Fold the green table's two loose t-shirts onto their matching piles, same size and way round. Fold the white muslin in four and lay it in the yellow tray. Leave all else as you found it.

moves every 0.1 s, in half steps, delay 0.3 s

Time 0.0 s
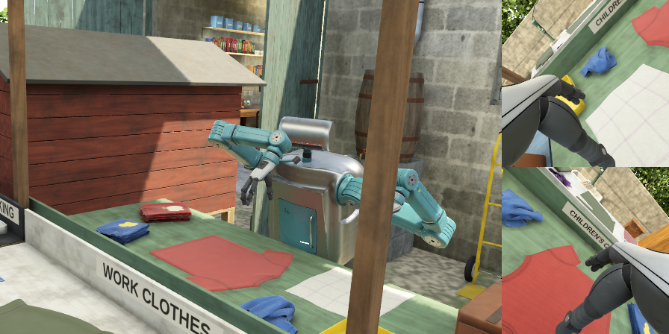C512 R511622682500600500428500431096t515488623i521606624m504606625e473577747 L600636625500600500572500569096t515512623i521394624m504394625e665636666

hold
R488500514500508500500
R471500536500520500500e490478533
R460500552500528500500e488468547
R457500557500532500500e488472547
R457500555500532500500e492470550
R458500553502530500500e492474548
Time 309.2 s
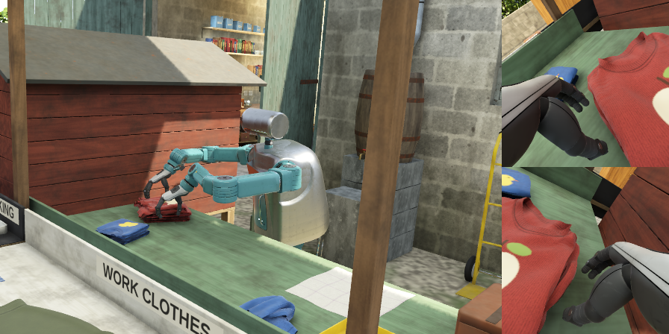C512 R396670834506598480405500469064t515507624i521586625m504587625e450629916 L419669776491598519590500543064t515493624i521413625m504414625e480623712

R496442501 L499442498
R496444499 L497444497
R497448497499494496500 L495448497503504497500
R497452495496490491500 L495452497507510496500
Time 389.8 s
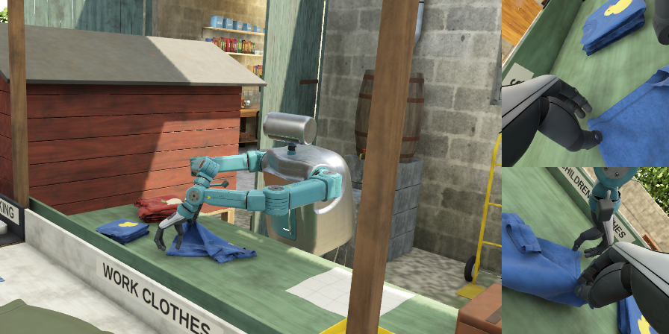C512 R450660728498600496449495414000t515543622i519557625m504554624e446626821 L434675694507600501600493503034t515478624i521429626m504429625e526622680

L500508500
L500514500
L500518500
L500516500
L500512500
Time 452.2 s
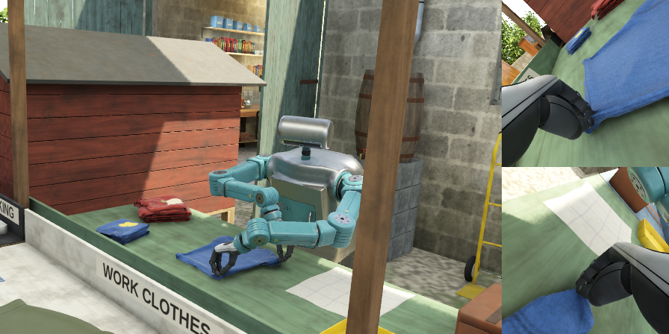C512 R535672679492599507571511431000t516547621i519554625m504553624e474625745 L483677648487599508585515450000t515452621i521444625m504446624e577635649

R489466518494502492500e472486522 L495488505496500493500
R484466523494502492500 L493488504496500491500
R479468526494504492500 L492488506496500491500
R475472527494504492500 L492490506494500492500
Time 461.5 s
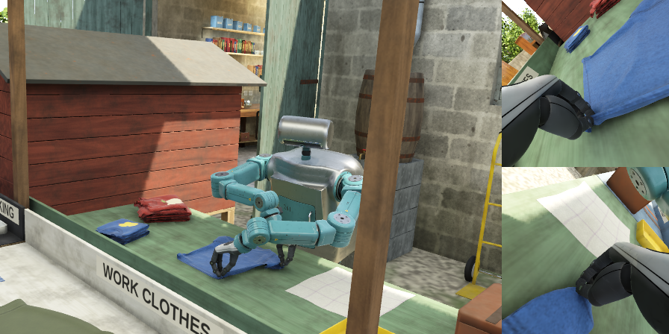C512 R535675674494600506571508430000t516547621i519555625m504553624e476626743 L484677647488599507586514450000t515452621i521443625m504446624e577635649

R488482505492504492500e475498519 L495492503498500493500
R485476513490504489500e465496526 L495490505496500493500
R481474518488502489500 L494488507494500492500
R478476521488502489500 L494488507494500492500
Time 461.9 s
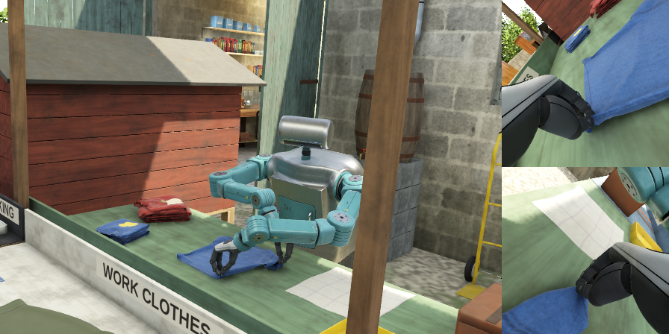C512 R534672674497600502571504430000t516547621i519555625m504553624e475626745 L484676647490599506586512450000t515452621i521443625m504446624e577634649

R475478525490502489500 L492488508496500491500e483476504
R472482528490502489500 L490490508496500491500
R468486531488504489500 L489492510496500491500
R463490534490504489500 L489494512494500490500
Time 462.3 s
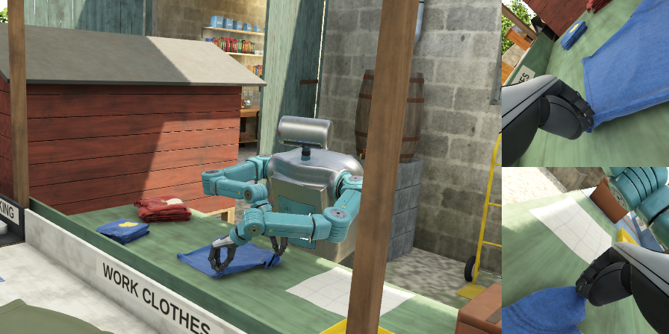C512 R530667677505600494569492428000t516547621i519555625m504553624e467627751 L483674649496600502586505450000t515452621i521443625m504446624e574631650

R460492537490502489500 L486494513494500490500
R459494541488502489500 L485494511494500490500
R458496543488502489500 L487498511494500490500
R459500541490502489500e472514571 L486500513494500490500
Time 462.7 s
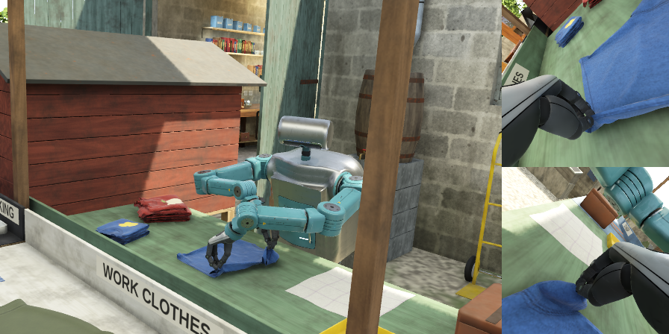C512 R523664684513598485566481428000t516547621i519555625m504553624e458630763 L481672651503600498586497450000t515452621i521443625m504446624e569627651

R457504539490502489500 L486502513494500490500
R457506539490502489500 L486504513494500490500
R458510537488502489500 L485504511494500490500
R460512536488502489500 L487504511494500490500
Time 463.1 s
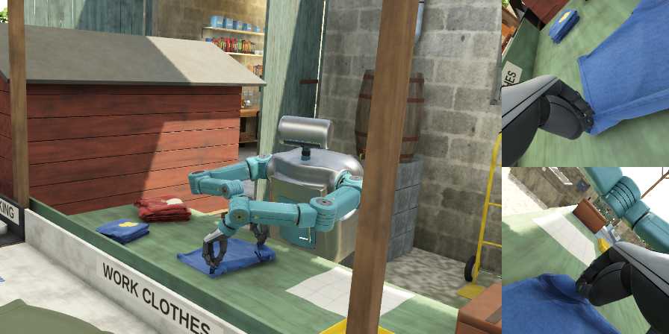C512 R514663693520595477563469429000t516547621i519555625m504553624e451634778 L478671653510599494586488450000t515452621i521443625m504446624e563624654

R463512532490500491500 L489506510494500490500
R468514529492500492500 L490508508494500490500
R471516526492500492500 L490508508494500490500
R473520524492500492500 L492508508494500490500
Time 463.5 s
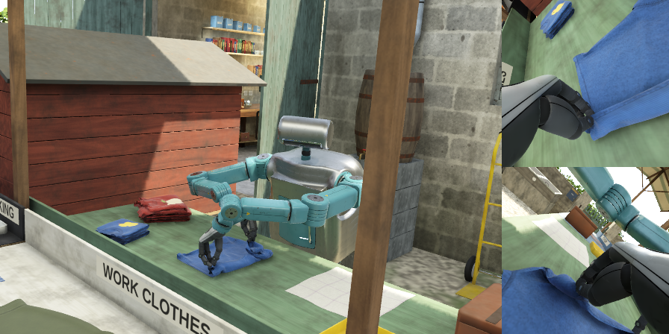C512 R505665701527591468559458431000t516547621i519555625m504553624e448639794 L475672656517598490585480451000t515452621i521443625m504446624e556622659

R476520521491500494500 L492506506496500493500
R479520518493500494500 L493508504496500493500
R484522515494500492500 L493508504496500493500
R486522513493500494500 L495508505496500493500
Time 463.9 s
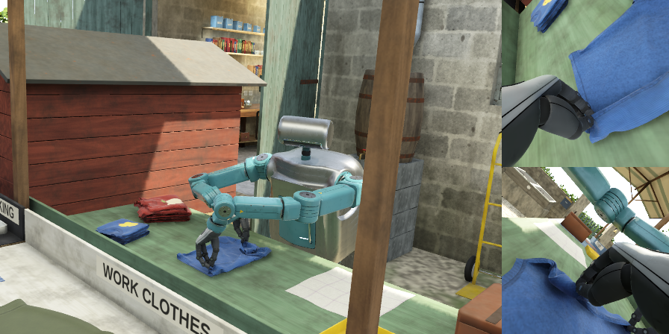C512 R500668706532587462556450434000t516547621i519555625m504553624e449644806 L474674657524596486583472452000t515452620i521443625m504446624e550621664

R487518509495500495500 L497508505496500493500
R490518506495500495500 L497506503495500495500
R495518505495500497500 L497506503497500495500
Re502504507
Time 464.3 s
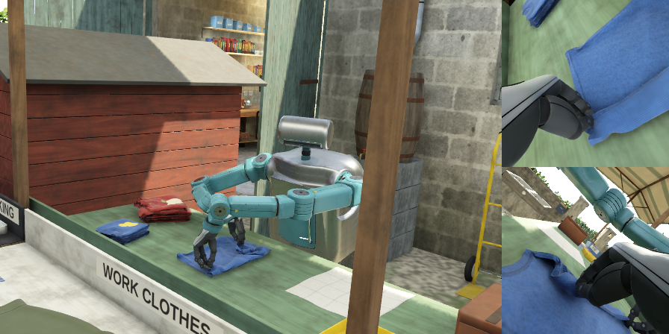C512 R496673709536583457554444437000t516547621i519555625m504553624e451649812 L473676658529594483581466453000t515452620i521443625m504446624e546621669

L500502500499500498500
R500500500
hold
hold
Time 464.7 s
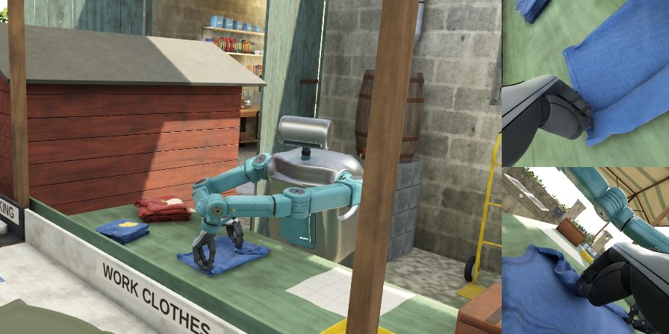C512 R495675710538581455553441439000t516547621i519555625m504553624e453652815 L472677659532593481580463453000t515452620i521443625m504446624e543621673

R500500502 L495500505
R499500504 L489500510
R499500504 L489500512
R499500504 L489500510
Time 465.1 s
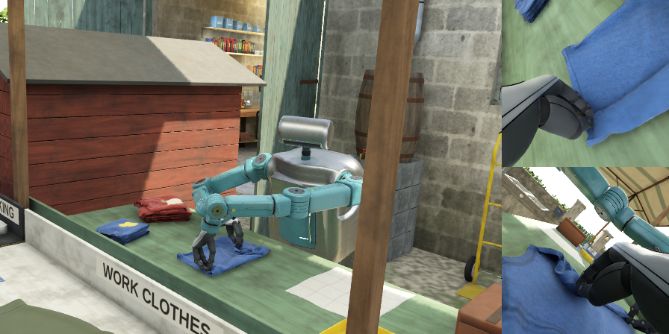C512 R495675710538581455553441439000t516547621i519555625m504553624e453651815 L472677659533593481580462454000t515452620i521443625m504446624e542621673

R499500506 L492500508
R499500506t502517492 L491500510501500502500t503485493
R499502504505500503500t501511495i501487495m501495498 L492500506503500505500t503491496i499513495m500505498
R497502503510500509500t500498501i501496499m501501500 L495500505506500510500t501504501i500504498m500499500
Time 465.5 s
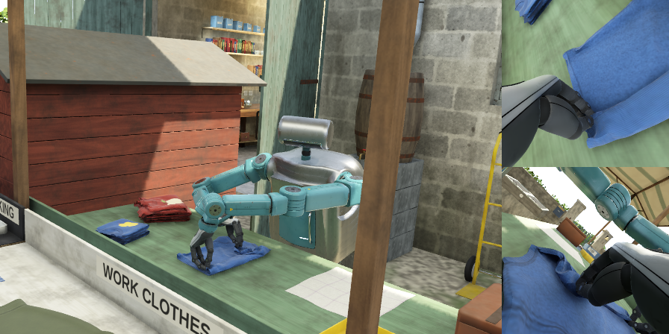C512 R495675711538581455553441439000t516547621i519555625m504553624e453651815 L470677661533593481580462454000t515452620i521443625m504445624e539621677

R497498503512500509500t499489503i501504500m501505501 L495500503507500512500t501512504i500498500m500496501
R497498503512500509500t499488503m500505501 L498500501507500512500t501514504i500497500m500495501
R497500503512500511500t499487502i500506500m500508501 L495502503507500512500t501515503i499495501m500494501
R497500503512500511500t500495501i500503501m500503500 L495502503507500512500t500507501i500497500m500497500
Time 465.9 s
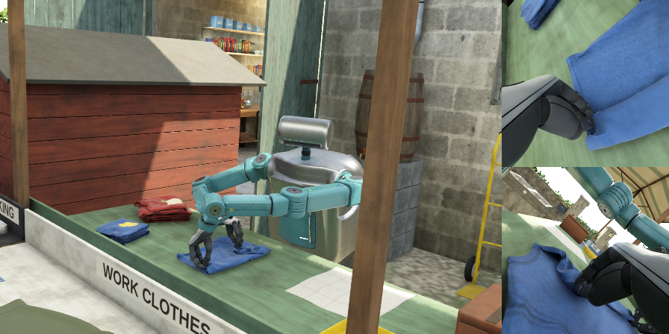C512 R494676712535584459555447436000t516545622i521555625m504554625e452649816 L468677662528595484582468452000t514454621i522443625m504445624e541621676

R497500503514500512500t500494500i500505500m500505500e489474487 L495500503507500512500t500505500i500496500m500496500
R497500505514500512500t500498500i500503500m500502500 L495498503507500512500t500501500i500498500m500498500
R494498507510500509500t500496500i500505500m500504500 L495500505505500512500t500503500i500496500m500496500
R492498508508500508500t500498500i500502500m500502500 L493500504504500509500
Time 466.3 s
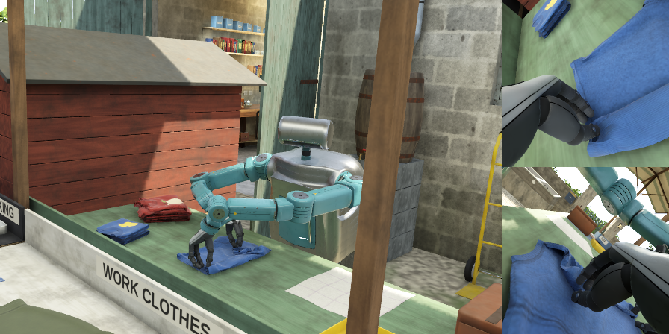C512 R493676713528590467559457431012t515533625i521560626m504561625e450645813 L467677663519597489584478451014t515469625i521439625m504439625e545623670

R491500510510500509500t500496500i500504500m500504500 L490498506504500507500t500504500i500496500m500496500
R493500513510500509500t500498500i500502500m500502500 L490498506504500507500t500502500i500498500m500498500
R493500513510500509500t500496500i500504500m500504500 L492500506504500507500t500503500i500496500m500497500
R493498511509500506500 L493498504506500508500
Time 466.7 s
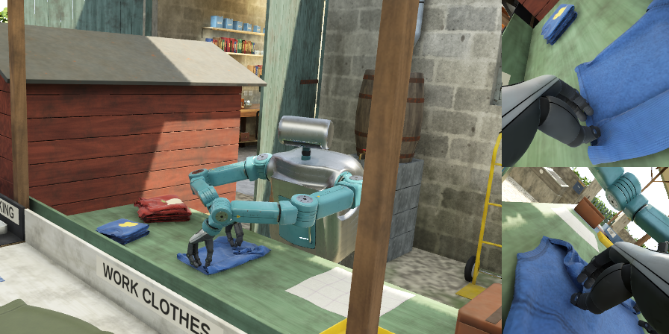C512 R492676715521594475561467428020t515529624i521564625m504564625e448640812 L465677664512599493586486450021t515471625i521435625m504435625e549625666

R494494509507500506500 L492494506506500510500t500502500m500498500
R494490509t500498500i500501500m500501500 L494490507504498509500t500502500
R496480509503502503500i500501500 L497484505504498507500m500499500e514492487
R496472507503502503500m500501500 L497476505504498507500
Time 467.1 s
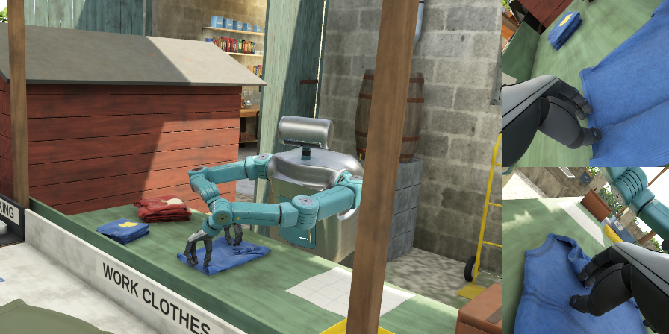C512 R490676718516597481563476426028t515526624i521568625m504568625e447638811 L463676666506600497586493450028t515474625i521431625m504432625e549627666

R496464507503502503500 L495468505504498507500
R496460507503502503500 L495466503504496509500t500501500i500499500m500499500
R495454505505502503500e492466498 L497460503504498509500
R497454503503502503500e495468497 L497460503504498507500
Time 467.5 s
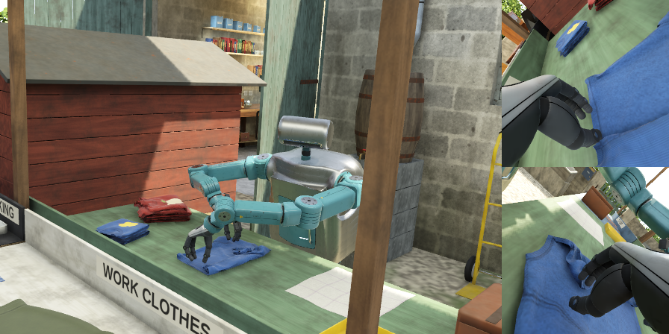C512 R489671720513598484563479425030t515524624i521569625m504569625e446635812 L462672667500600500587500451030t515476624i521431625m504431625e552626663

R499470504502502500500 L498474501
L500492502
hold
hold
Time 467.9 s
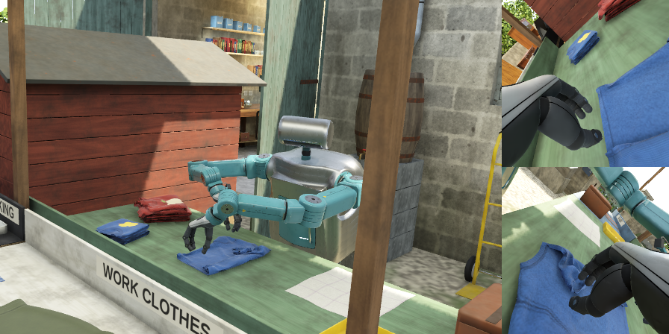C512 R488662721511598486562482423030t515524624i521569625m504570625e445629812 L461664668494600503588506453031t515476624i521430625m504430625e554624661

R471494518500502500500 L522492501500502500500
R440490535501502502500i500499500m500499500 L543484502
R429490538501504502500 L550482504500502500500
R432490533502504500500t500501500i500501500 L547484510502504500500
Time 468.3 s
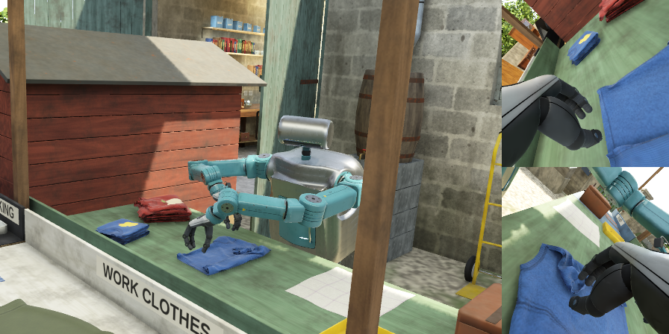C512 R488661721511598486562482423030t515524624i521569625m504570625e445628812 L461664668494600503588506453031t515476624i521430625m504430625e554623661

R434492527502504500500i500499500 L546486513502504500500
R437494522502504500500i500501500 L544486515500504500500
R443494515501504502500t501504499i500497499m500498499 L541488518
R444496509501504502500t500501500i500498500m500499500 L540488522500504498500
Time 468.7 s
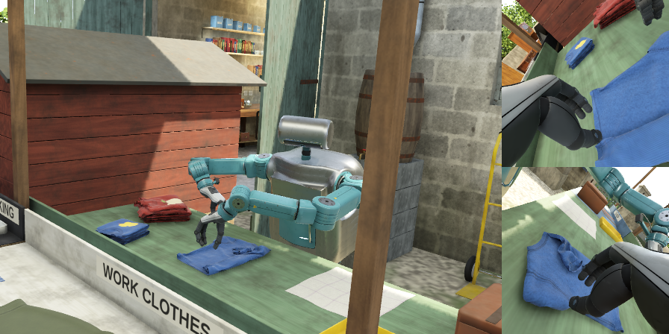C512 R473659729510599487559483421029t515525624i521569625m504569625e447627822 L472660670494600503587507451031t515476624i521430625m504430625e564623654

R448498502502504500500t500503500m500499500 L539490524e532492485
R454498495502504500500t500500501i500500501 L537492526502504500500e530492487
R460498486501504502500t500502500m500499500 L535496527
R464500479501504502500t500499500i500499500 L534498531500504500500
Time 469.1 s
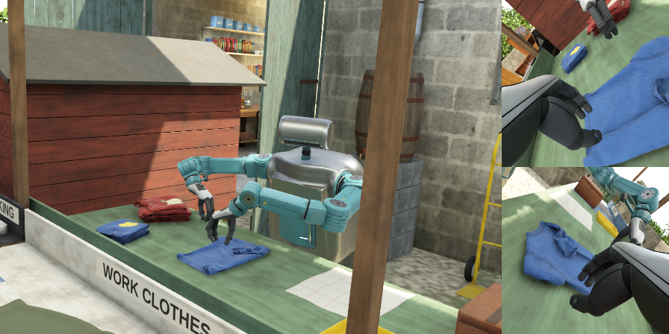C512 R460658732509599487557485419026t515527624i521567625m504568625e447626825 L481657674494600503586507449031t515476624i521430625m504430625e572623649

R468502470501504502500m500499500 L534500537499506498500
R469502459501504502500t500499500m500499500e491496454 L535500544499506496500
R467504449501504502500e491494444 L533500549499506496500
R465506440502504500500 L531500557499508498500
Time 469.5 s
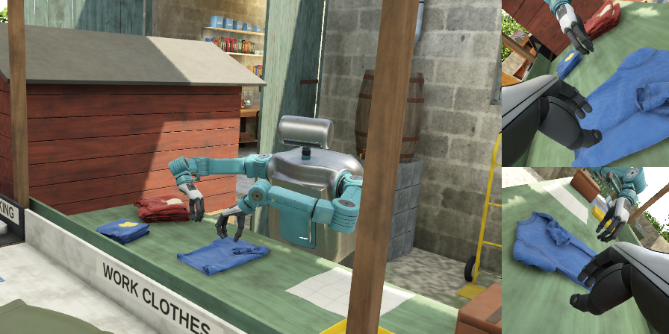C512 R451658729508599488555486418024t515528624i521567626m504567625e446626822 L489656680494600503584507446031t515476624i521430625m504430625e579622647

R469510435502504500500t500504499i500497499 L528502562499508498500
R471512433501504502500t500502500i500499500m500499500 L525504566499508496500
R475512434501504502500t500503500i500498500 L519502564499508496500e483488504
R480512439501504502500t500500501i500500501m500499500 L514502561499508498500
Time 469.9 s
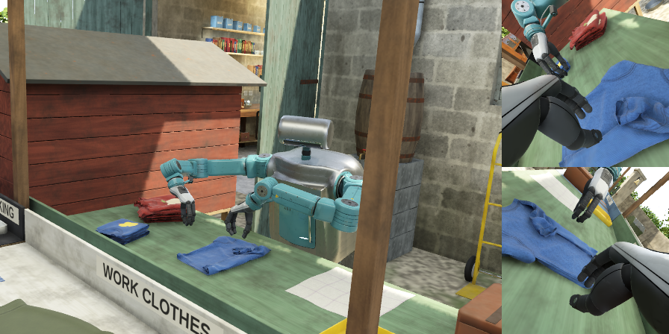C512 R444659717507599490553487416024t515527624i521566625m504566625e445626810 L496656692496600502581504442031t515476624i521430625m504430625e581621646

R488512448501504502500t500503500i500498500m500499500 L505502553499508498500
R496510458500504502500t500499500i500501500 L497504547499506496500
R502512467500504502500 L485506544499506496500
R507514473i500501500 L477506544499504498500
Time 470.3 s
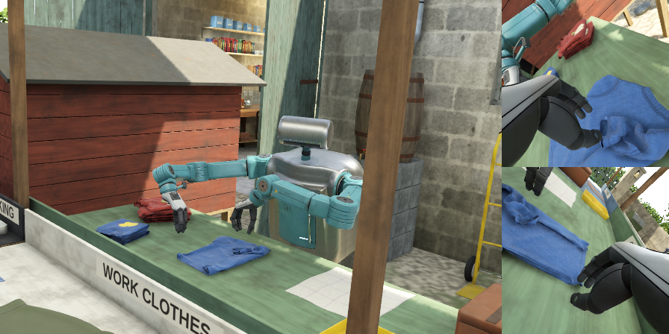C512 R439661704506599491551489414020t515529625i521565626m504565625e445627794 L500657705499600501578501437031t515476624i521430625m504430625e578619647

R513516474501502502500 L468508548498504500500
R514516475501502502500 L460510552498504500500
R514518475501502502500e506498483 L457512555499504498500
R514518479 L458514553499504498500
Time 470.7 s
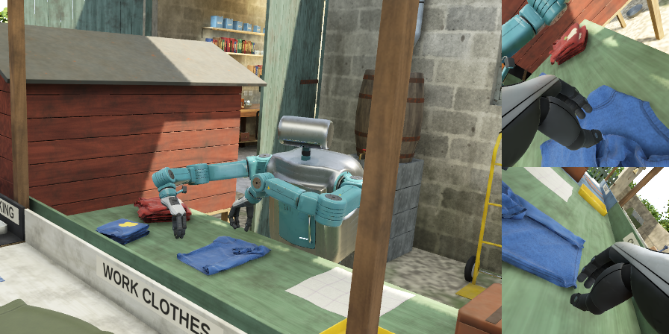C512 R440664697505599491549490413021t515529624i521565625m504565625e447627786 L497658715501600499576499434031t515476624i521430625m504430625e569619651

R515516481502502500500 L459516550498504500500
R513518483 L462518546498504500500e455500538
R510516486500502500500 L468518537498504500500
R507514489500502502500 L477518527
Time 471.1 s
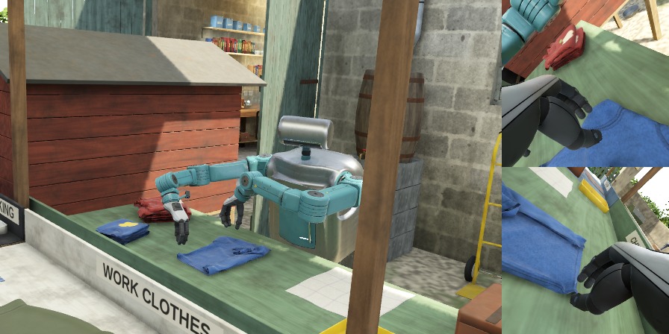C512 R443668692504600493548492413021t515529624i521565625m504565625e448628782 L488661726503600498573496432031t515476624i521430625m504430625e556619659

R505514495 L483522518500502500500
R505512497 L489524512
R502512499 L492528508500500500500
R500510498 L495528505
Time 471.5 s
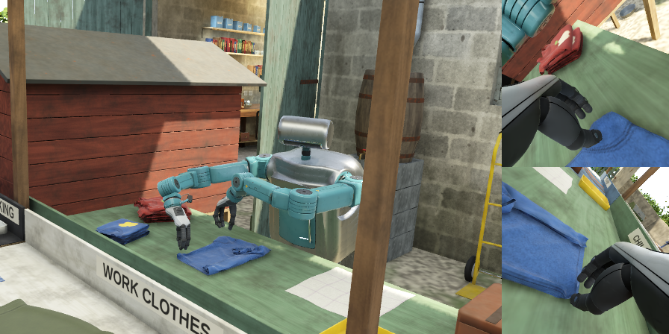C512 R445671689503600493547493412021t515529624i521565625m504565625e449629780 L482665734504600496572495430031t515476624i521430625m504430625e548620666

L498518501
R500502500
hold
R500500500
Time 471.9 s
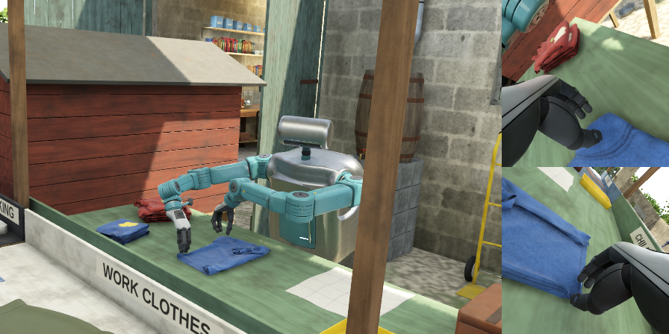C512 R445674688503600493547493412021t515529624i521565625m504565625e450630779 L480671735504600496571495430031t515476624i521430625m504430625e546623669

L500502500
R500506500 L500510502
R500514500 L500520502
R502518500 L500524502498500500500
R502516500 L500524502
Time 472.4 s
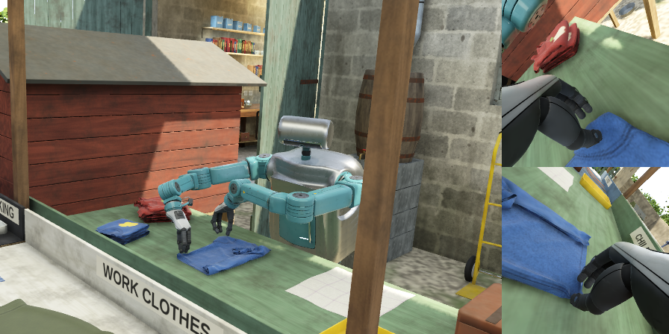C512 R445674688503600493547493412021t515529624i521565625m504565625e450630779 L480672735504600496571495430031t515476624i521430625m504430625e546624669

R500514502 L500520502
R500512500 L500518502500500498500
R500510500 L500514500499500498500
R500506500 L500510500t500498500i500502500m500502500
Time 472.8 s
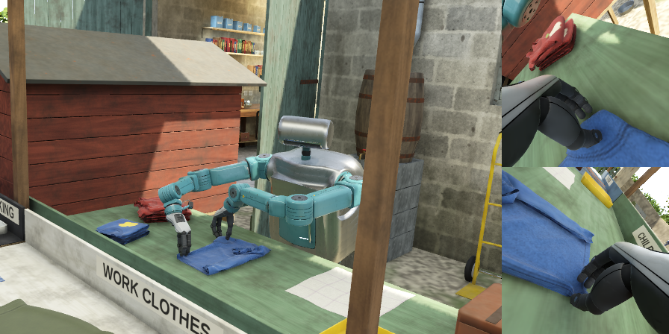C512 R445677689503600493547493412021t515529624i521565625m504565625e450632780 L480677736504600496571494430031t515476624i521430625m504430625e546626669

R500504500t500505499i500497499m500499500 L500504500498500500500t501496500i500501500m500501500
R500504500499500498500t501508498i500495499m500498499 L500502498499500498500t501492498i500504499m500502499
Rt501513497i500492498m500496499 L500502498499500498500t501486497i500507499m500504499
R500502498497500497500t501514496i499491498m500495499 L500502498499500498500t501487497i500508499m500505499
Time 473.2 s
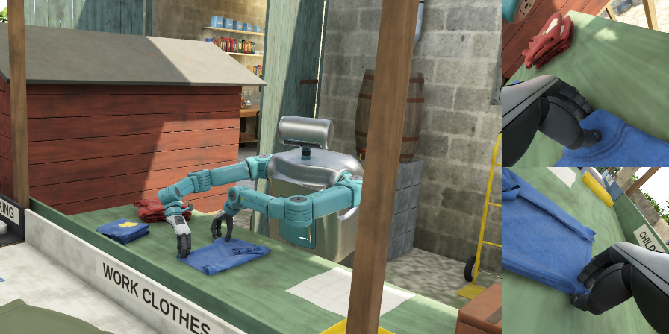C512 R445679689503600493547493412021t515529624i521565625m504565625e450633780 L480679736505600495571493430030t515476624i521431625m504431625e545627670

Rt501512496i499492498m500495499 L502502499497500497500t501484495i499510497m500506498
R500500498496500499500t501508497i500494498m500496499 L503500497t502484494i499511496m501507498
R500500498496500499500t501506498 L503500497498500500500t501488496
R502502499497500497500 L503500497499500498500t501491496i500507498m500504499
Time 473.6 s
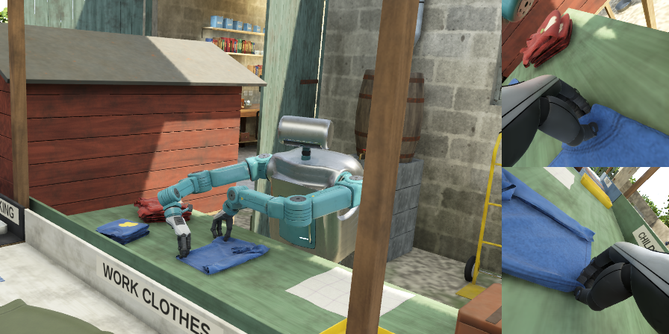C512 R446679688505600491547490412002t516542621i521556623m504560624e450634780 L480679736507600494571491430011t516463622i521438624m504435624e545627671

R502500499497500497500m500498500 L503500497497500497500t501490496i500508498m500503500
R500500498t501507498i499494498 L503500497t501489496i500510498m500503500
R501502496496500499500t501508497i499493498 L503500497499500498500t501488496i500511497m500504500
Rt501511496i499491497m500497499 L503500497499500498500t501486494i500512496m500505499
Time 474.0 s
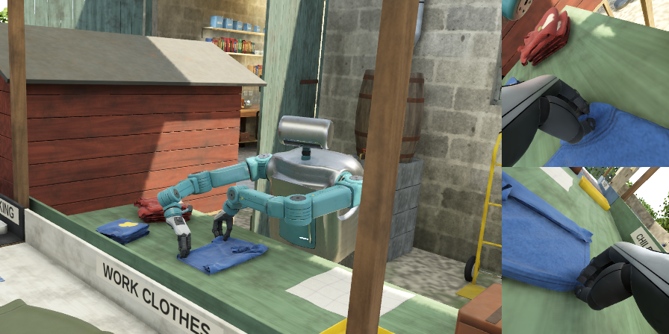C512 R446680688506599489546487412000t516542621i521556624m504557623e450635780 L481679735509599492571488431001t516456620i520441623m504441622e545627671

R500500498496500499500t501512496i499490497 L502500499499500498500t501486494i499512496
R500500498497500497500t502514495i499489496m500496499 L503502497497500497500t501485494i499513496m500505499
Rt502515494i500488496 L503502497t501484493i499514495
R502500499498500500500t502517492i500486494m500495498 L502502499499500498500t502483492i499515494m500505498
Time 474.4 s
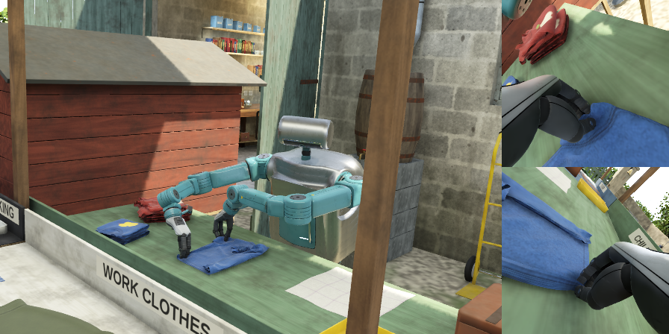C512 R446679687507599487546485413000t516543621i521556624m504555623e450636781 L482679734510599490571486431000t516457621i521441624m504444623e545626671

R502500499496500499500t502519492i499484494 L502502499499500498500t502482492
R500502500497500497500t502519491 L500502498497500497500
Ri499484493m501495498
Rt503520491i500483493m501494498 Li500516494
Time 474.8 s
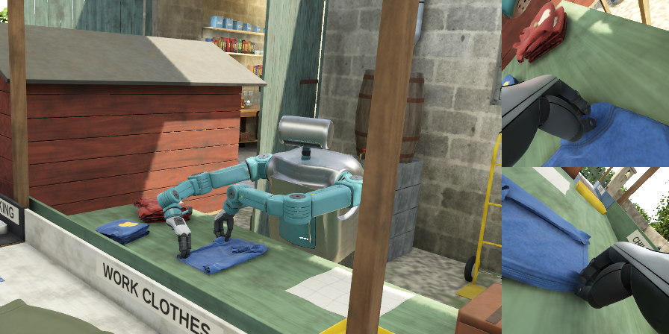C512 R447679687508598484546483413000t516543622i521556624m504554623e450636781 L482679734512599489571484431000t516457621i520442624m504445623e544625671

Lm501505498
Lt502481492
Rt503521490m500494497
hold
Li500517493m500506497
hold
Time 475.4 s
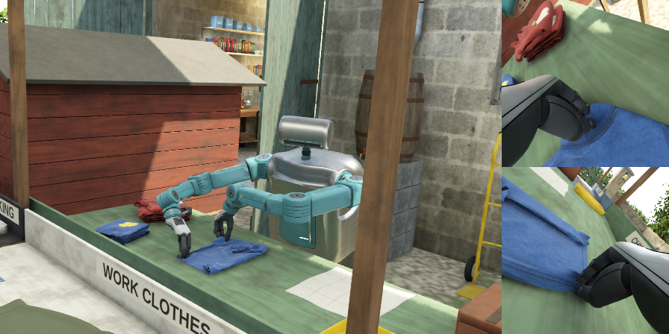C512 R447679687509598483546481413000t515543622i521556625m504554624e450637782 L482679733513598488570482431000t516457622i520442625m505445624e544625672

R500500500 L500500500502500500500
R500494498503500503500 L502492499505500505500e509494488
R503486497507502506500 L505482495508500510500
R506480493509500504500 L510476494510500511500
R506482491509500504500 L510476492512500511500
R507484489509500504500 L511478488512500511500
R508486492511500505500 L514480487512500511500
